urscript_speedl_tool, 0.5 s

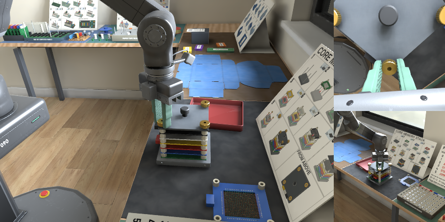R -26 362 575, 0 100 0, 66 0 -75, 23. Base. Camera 1241, -2 50 86, 100 4 0

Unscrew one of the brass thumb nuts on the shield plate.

speedl(in_tool([0.001, 0.000, -0.001, 0.00, 0.00, -2.22]), a=5)
rq_move(222)
set_base([0.000, 0.000, 0.000])
